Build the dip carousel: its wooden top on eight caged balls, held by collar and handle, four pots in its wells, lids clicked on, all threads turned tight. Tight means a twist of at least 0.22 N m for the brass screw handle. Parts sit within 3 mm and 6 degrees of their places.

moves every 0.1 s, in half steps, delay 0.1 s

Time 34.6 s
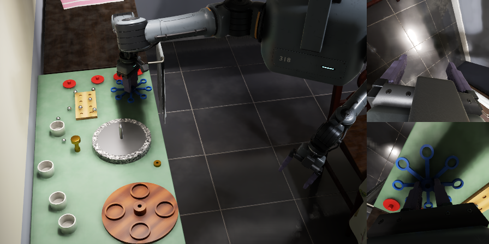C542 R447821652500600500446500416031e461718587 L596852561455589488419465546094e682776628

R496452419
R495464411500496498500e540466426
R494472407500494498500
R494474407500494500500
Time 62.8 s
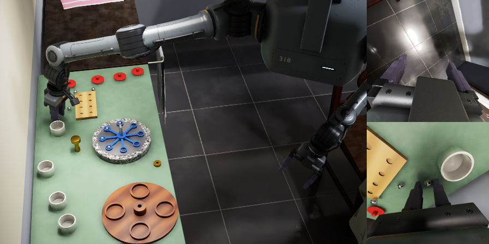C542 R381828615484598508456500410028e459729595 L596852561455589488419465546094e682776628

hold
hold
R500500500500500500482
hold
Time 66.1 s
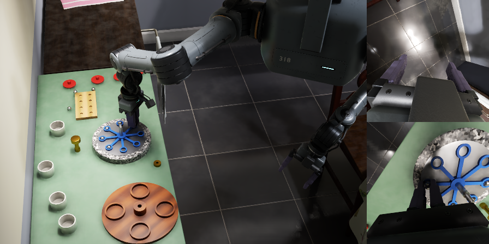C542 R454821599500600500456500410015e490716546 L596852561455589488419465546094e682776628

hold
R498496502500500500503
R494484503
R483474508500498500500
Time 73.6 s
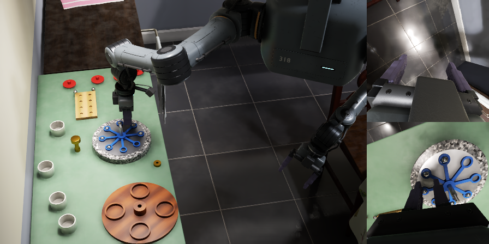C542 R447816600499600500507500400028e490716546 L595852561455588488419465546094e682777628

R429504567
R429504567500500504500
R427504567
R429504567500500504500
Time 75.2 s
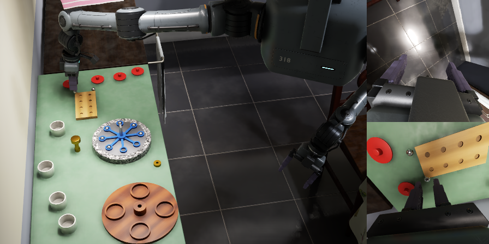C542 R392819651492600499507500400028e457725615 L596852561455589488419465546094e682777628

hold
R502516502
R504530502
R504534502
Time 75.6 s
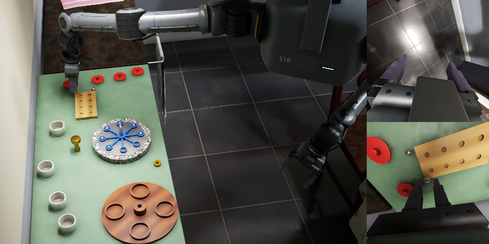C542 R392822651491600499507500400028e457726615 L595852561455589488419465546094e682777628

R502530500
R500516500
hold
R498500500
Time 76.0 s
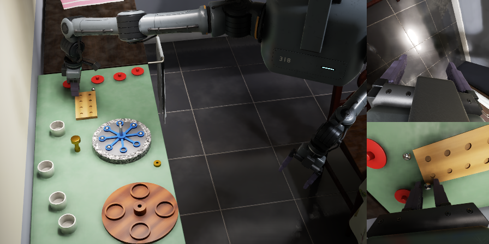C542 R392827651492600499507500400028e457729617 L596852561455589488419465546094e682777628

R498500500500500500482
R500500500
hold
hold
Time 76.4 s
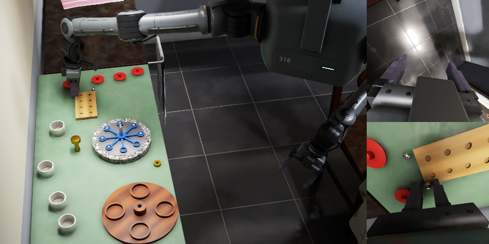C542 R392827651492600499507500400028e457729617 L596852561455589488419465546094e682777628

hold
hold
R500498498
R505490490
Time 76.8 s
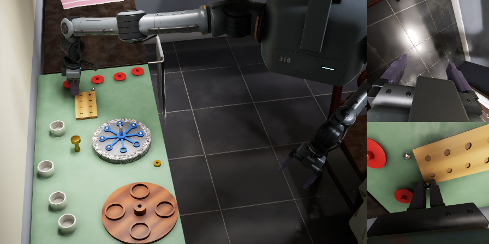C542 R392827651492600499507500400015e457729617 L596852561455589488419465546094e682777628

R513480475
R525478450
R536482429500500498500e506478402
R541486418e513478399
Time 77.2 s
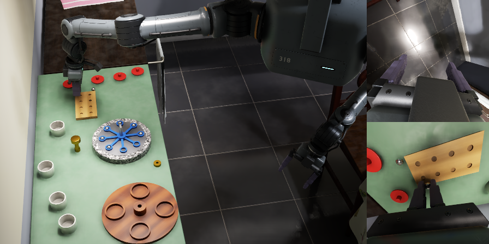C542 R396823643491600499507500400015e457726606 L595852561455589488419465546094e682777628

R545488414500500496500e523482400
R545490412e526482406
R545492412500500496500
R545492412500500496500
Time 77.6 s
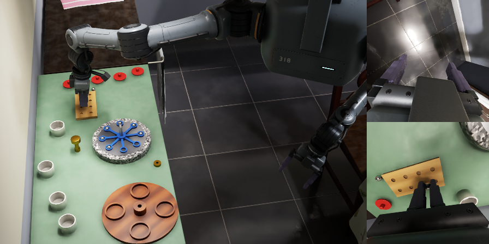C542 R408820621493600499507500400015e464721579 L596852561455589488419465546094e682777628

R545492414500500496500
R545490414500500496500
R545490414500500496500
R543492412500500496500
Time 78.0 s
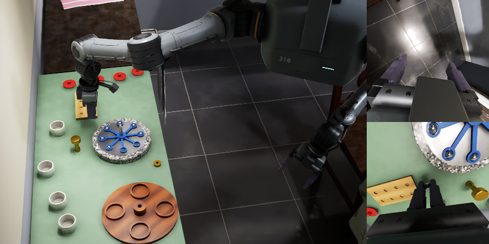C542 R418817602495600500507500400015e474718562 L596852561455589488419465546094e682777628

R543492412500500496500e550478441
R545490414500500496500e552474447
R549490417
R557490422500500498500
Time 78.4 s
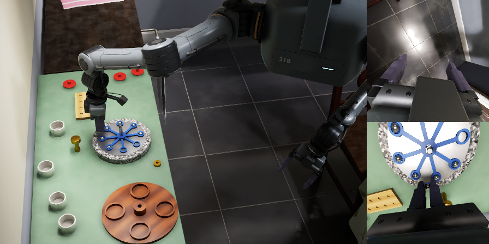C542 R428815583498600500507500400015e486713549 L595852561455589488419465546094e682777629

R566492429500500496500
R573500441
R573508455e560490464
R549522473498500498500e534502480
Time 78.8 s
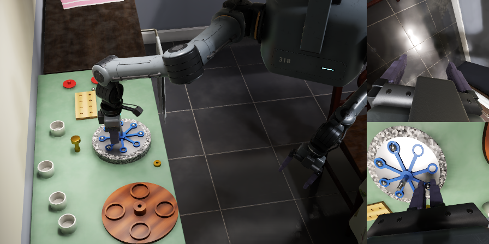C542 R444815570499600500507500400015e501710539 L596851561455589488419465546094e682777628

R521530488e511518493
R506522499e500516498
Re500504500
hold
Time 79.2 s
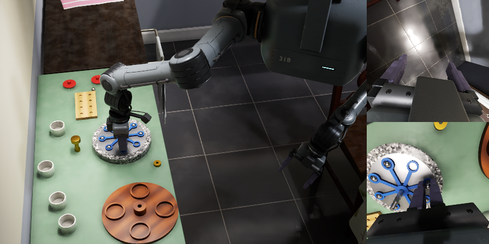C542 R447819568500600500507500400015e503713538 L596851561455589488419465546094e682776628

hold
hold
hold
R498510500
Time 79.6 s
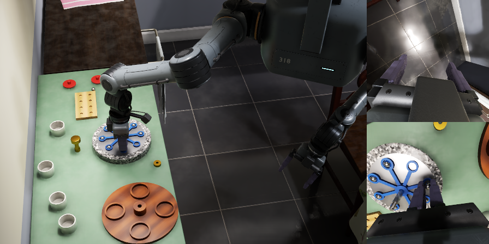C542 R447819568500600500507500400015e503713538 L596852561455589488419465546094e682777629

R498516502500500500510
R498512502500500500508
hold
R500500500
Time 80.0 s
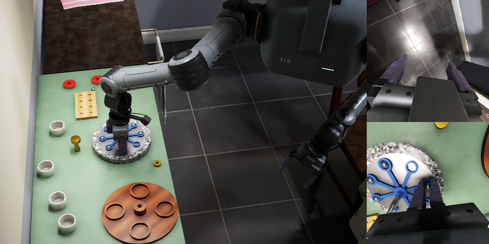C542 R447822568500600500507500400015e502715538 L596852561455589488419465546094e682777629

hold
hold
R498496500500500500505
R494482501
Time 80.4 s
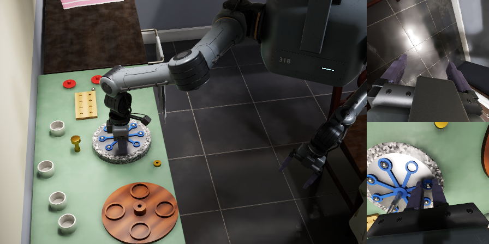C542 R447822568500600500507500400023e502714538 L596852561455589488419465546094e682777629

R483470506500504500500
R454474515500516500500
R425484526498526502500e435486541
R413494541496534502500e422490554
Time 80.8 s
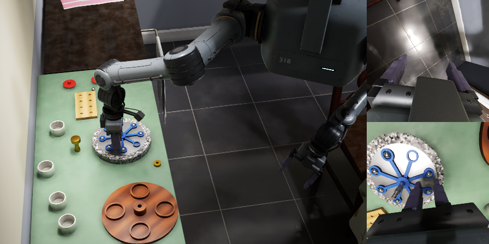C542 R437816572499600499496499400028e495711543 L596851561455589488419465546094e682777628

R418502552496538502500e423498560
R436508570496542504500
R453506586496546504500
R468506593496548504500
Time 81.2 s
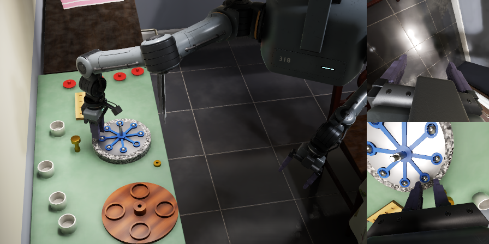C542 R423817584498600497468496405028e482711553 L595852561455588488419465546094e682777628

R476506598497550506500
R482506599497550506500
R484506599497550506500e462494558
R484506599497552506500e463492562
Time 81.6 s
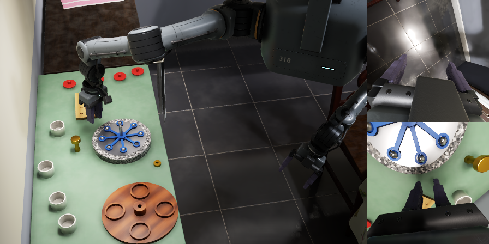C542 R417819609492600496432492428028e470711569 L596852561455589488419465546094e682777628

R484506599497552506500e467496561
R483506601499548506500e469504563
R484506599501546506500e473504562
R483506601501544506500e475504568
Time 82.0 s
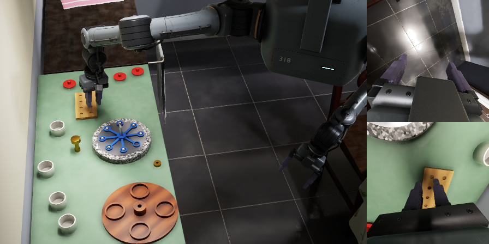C542 R414820628487599499412488455028e464711580 L596851561455589488419465546094e682777628

R484506599500542504500
R486506599502538504500
R486506591502532504500
R488504571502522504500
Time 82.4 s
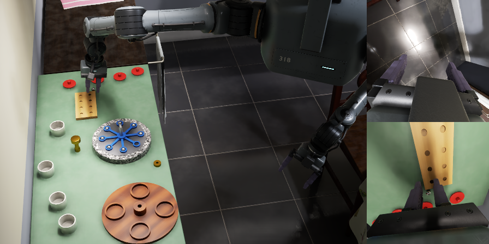C542 R410822650484599504402485484028e459712595 L595852561455589488419465546094e682776628

R493502552500512502500
R497502526
hold
R498500498
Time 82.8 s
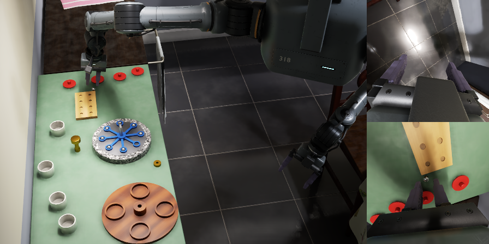C542 R409822660484599505402484492028e457714605 L596852561455589488419465546094e682776628

hold
R500502502
R500516504
R500530504
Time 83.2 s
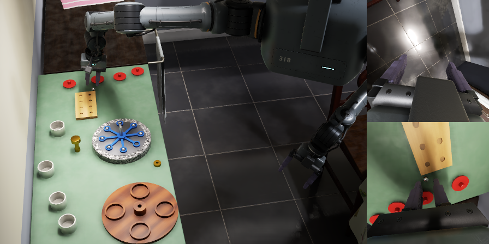C542 R408823660484599505402484492028e457714605 L595852561455589488419465546094e682776628

R500532504
R500528502
R500516500
hold
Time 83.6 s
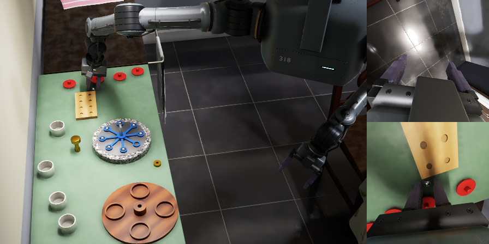C542 R408829660484599505402484492028e457717608 L596852561455589488419465546094e682776628

R500500500
R500500500500502500482
hold
hold
hold
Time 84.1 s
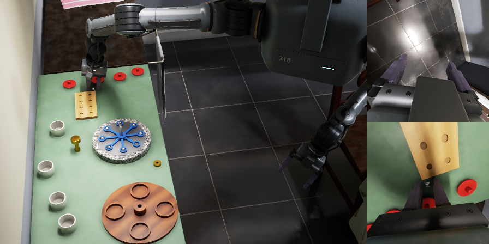C542 R408830660484599505402484493028e457718608 L596852561455589488419465546094e682776628

hold
hold
R500498500
R500482500
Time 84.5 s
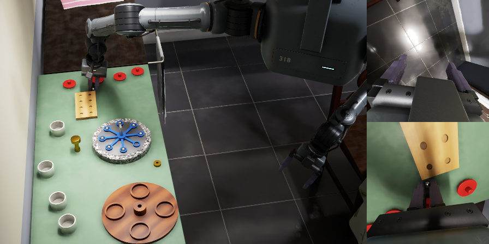C542 R408829660484599505402484493015e457718608 L596852561455589488419465546094e682776628

R502464496
R517452476
R531448453500500498500
R545462432498500496500e516464427
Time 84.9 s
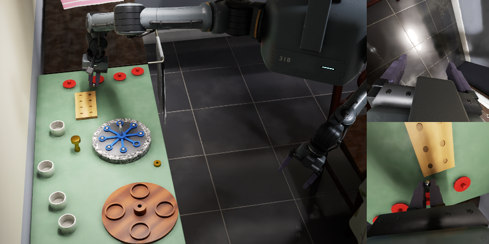C542 R411821657484598505402484493015e457714603 L595852561455589488419465546094e682776628

R554482423499500494500e520470428
R557494420499500494500e526474422
R557498418499500494500
R557498418499500494500
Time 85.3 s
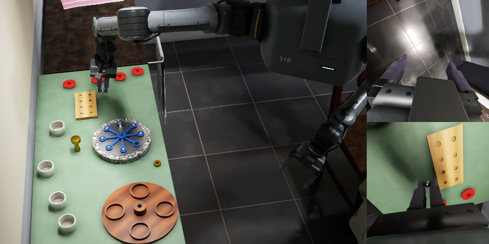C542 R423817640487599504401487493015e462707585 L596852561455589488419465546094e682776628

R557498418497500494500
R557500420497500494500
R557500420499500494500
R557500418499500492500
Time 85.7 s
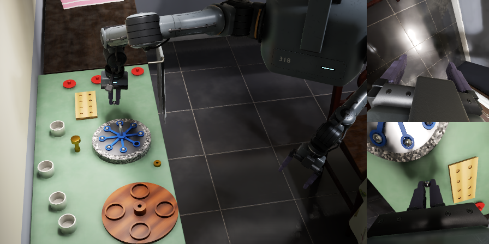C542 R436816622491600503401491493015e470703570 L596852561455589488419465546094e682777628

R559500418e548476447
R557498420499500494500
R555498417497500494500
R551500415499500494500
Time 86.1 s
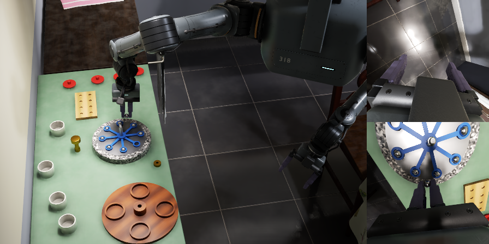C542 R449816603496600502400496493015e481698557 L596852561455589488419465546094e682777628

R543500412498500496500
R528500408498500496500
R513502415498500496500
R505512438e522498486
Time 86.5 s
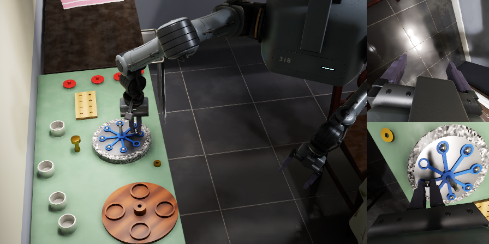C542 R457816584499600501400499493015e494694547 L596852561455589488419465546094e682777628

R502522464
R501516486
hold
R500500500
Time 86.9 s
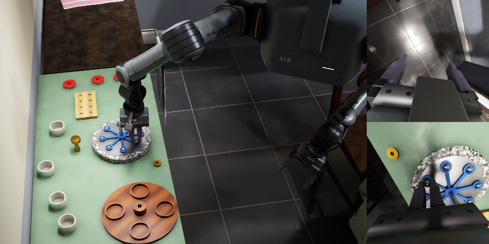C542 R458819577500600500400500493015e498695545 L596852561455589488419465546094e682777628

hold
R500502500
R500510500
R500516500500500500510
R500512500500500500508
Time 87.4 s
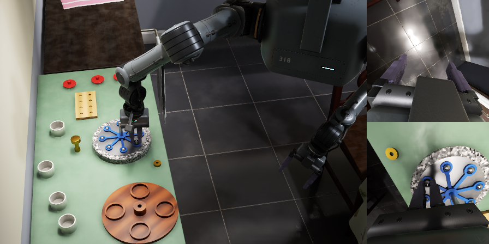C542 R458821577500600500400500493015e497697544 L596852561455589488419465546094e682777628

hold
hold
hold
hold
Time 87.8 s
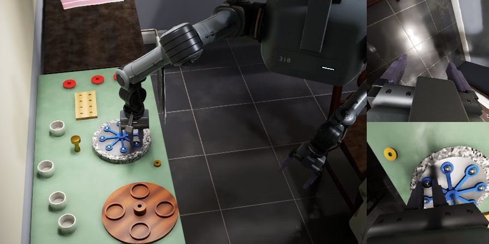C542 R457822577500600500400500493023e497697544 L596852561455589488419465546094e682777628

R500498498500500500536
R501488488
R503480474
R504482446
R506488422
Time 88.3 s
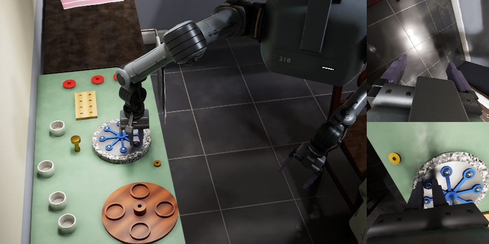C542 R458819572500600500400500493024e499695544 L596852561455589488419465546094e682777628

R509492410
R510496405e549506475
R508496402e554526469
R510498405e553526471
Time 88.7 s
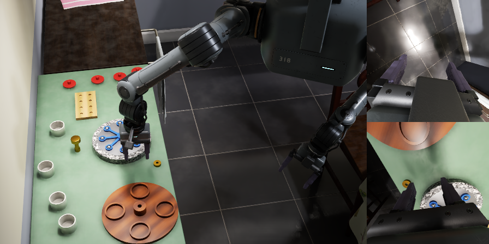C542 R460817552500600500400500493059e509694539 L595852561455589488419465546094e682777628

R510498405
R508498404
R506498404e521514490
R508498404e519526488
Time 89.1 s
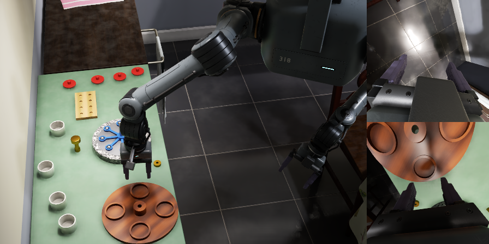C542 R462817531500600500400500493059e518698535 L596852561455589488419465546094e682777628

R510498409
R509498416
R505498432e496516498
R503498454e500520496
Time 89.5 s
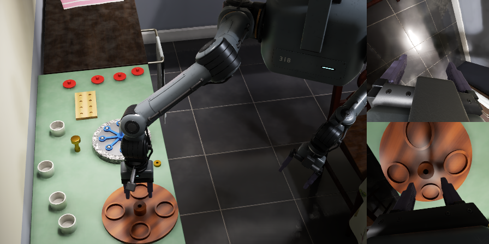C542 R464816511500600501400500493059e521702533 L596852561455589488419465546094e682776628

R503500476e504514496
Re502506498
hold
hold
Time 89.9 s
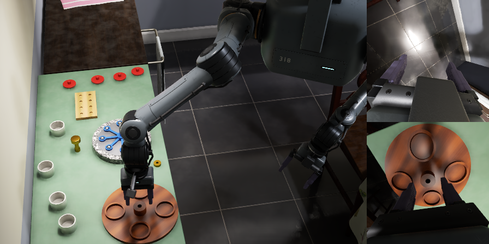C542 R464816507500600500400500493059e522705532 L596851561455589488419465546094e682777628

R500512500
R500526502
R500538502
R500542500
